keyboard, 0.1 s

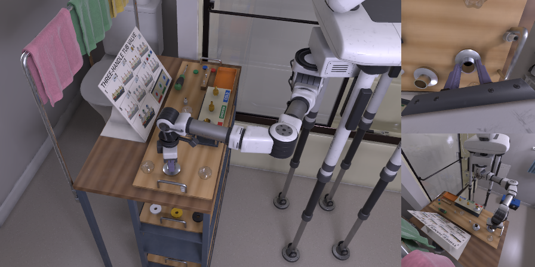R -90 1049 856, 0 100 0, 7 0 -100, 35. Camera 1096, 1 72 69, 100 -2 0

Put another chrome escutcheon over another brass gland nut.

> x6
